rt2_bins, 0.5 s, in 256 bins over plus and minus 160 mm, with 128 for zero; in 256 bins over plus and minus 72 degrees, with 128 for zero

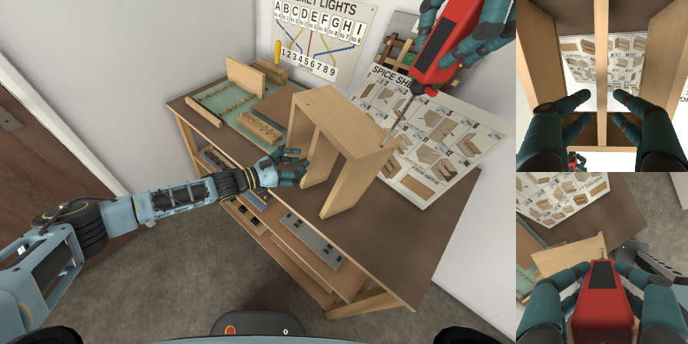R 446 -267 472, 0 1 -100, -99 -15 0, 29, tips 19 -22 129, 19 23 130, -19 26 130, -19 -25 130. L 516 -119 147, 38 -93 0, 93 38 1, 29, tips 19 22 131, 19 -23 131, -19 -23 131, -19 23 131. Base. Head 0 52. Camera 129 -1 598, 61 0 -79, 0 -100 0

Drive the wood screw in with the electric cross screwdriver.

0 128 128 115 129 129 128 222 128 128 128 128 128 128 128 128 128 128 128 128 128 128 128 128 128 128 188 128 128 128 128 128 128 128 128 128 128 128 128 128 128 128 128 128
